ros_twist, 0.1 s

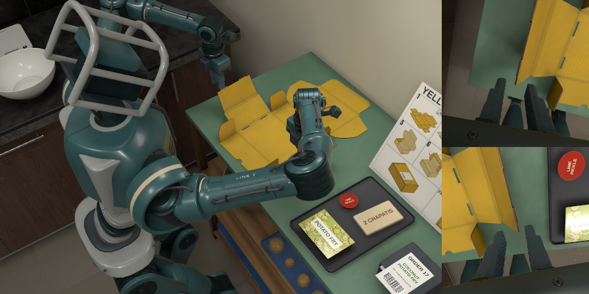R 466 -172 145, -1 -1 -100, 7 -100 1, 26. L 433 243 143, 1 -1 -100, 7 -100 1, 26. Base. Camera -128 -897 1243, 29 61 -74, 85 -52 -10

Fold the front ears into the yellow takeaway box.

right_twist: {linear: {x: -0.061, y: 0.039, z: -0.021}, angular: {x: 0.00, y: -0.32, z: 0.00}}
right_gripper: {position: 0.026}
left_twist: {linear: {x: 0.011, y: -0.016, z: -0.001}, angular: {x: 0.03, y: -0.04, z: -0.30}}
left_gripper: {position: 0.026}
cmd_vel: {linear: {x: 0.000, y: 0.000}, angular: {z: 0.00}}
